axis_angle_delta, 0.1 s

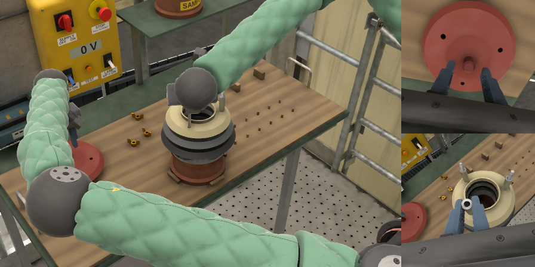R 705 151 312, 63 -41 -66, -54 -84 0, 14. L 956 393 101, 0 0 -100, 0 100 0, 44. Base. Camera -58 746 1043, 58 -48 -66, -63 -78 1

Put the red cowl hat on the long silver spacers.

right position: -0.1 0.0 -1.5; rotation: 0.90 0.31 0.31 0.2; gripper: 0.0
left position: -0.1 0.1 -1.0; rotation: 0.86 0.51 0.05 0.1
base: 0.0 0.0 0.0
